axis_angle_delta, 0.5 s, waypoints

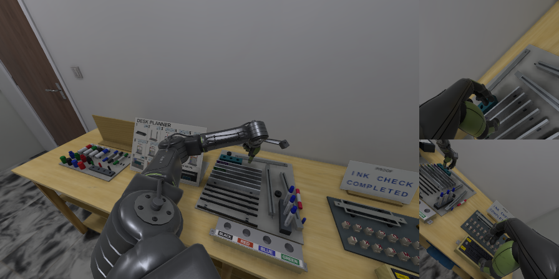R 502 -175 368, 0 0 -100, 70 71 0, 36, tips 15 21 124, 24 72 125, 6 73 125, -10 40 66, -22 39 60. L 526 440 158, -8 9 -99, -81 -59 1, 33, tips 15 -23 124, 24 -71 126, 6 -71 125, -10 -40 66, -21 -39 60. Base. Head 58 33. Camera 70 77 617, 44 71 -54, 85 -53 0

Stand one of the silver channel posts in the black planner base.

right position: 0.0 0.0 0.0; rotation: 0.12 -0.83 -0.54 0.4; gripper: 3.6; thumb: 0.0 0.0 0.0; index: 0.0 0.0 0.0; middle: 0.0 0.0 0.0; ring: 0.0 0.0 0.0; little: 0.0 0.0 0.0
left position: 0.6 -5.9 -3.2; rotation: 0.31 -0.03 -0.95 38.2; gripper: 3.3; thumb: 0.0 0.0 0.0; index: 0.0 0.0 0.0; middle: 0.0 0.1 0.1; ring: 0.0 0.0 0.0; little: 0.1 0.0 0.0
base: 0.0 0.0 0.0
